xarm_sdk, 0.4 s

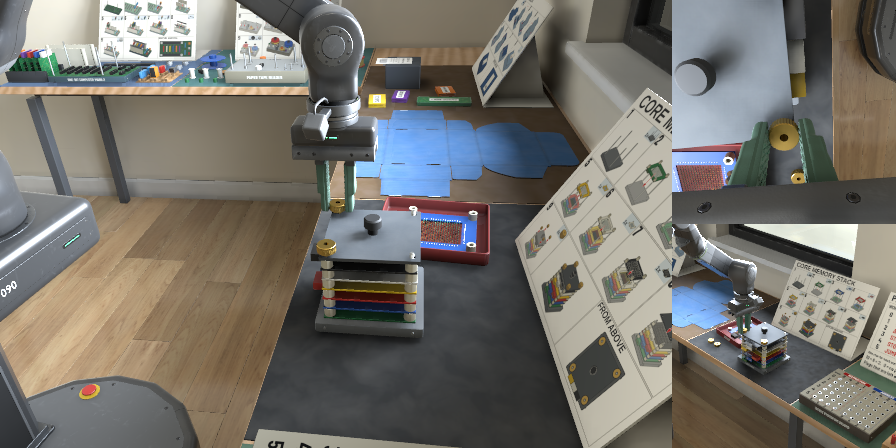R 590 137 881, 0 0 -100, -99 -12 0, 23. Base. Camera 789 -516 1241, -26 83 -50, 96 27 -4
arm.set_servo_cartesian([590.1, 137.1, 881.1, 179.9, -0.1, -83.2])
arm.set_gripper_position(180)
base.move(0.0, 0.0, 0.0)

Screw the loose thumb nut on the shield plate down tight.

arm.set_servo_cartesian([591.1, 137.6, 880.4, 179.9, -0.2, -138.7])
arm.set_gripper_position(110)
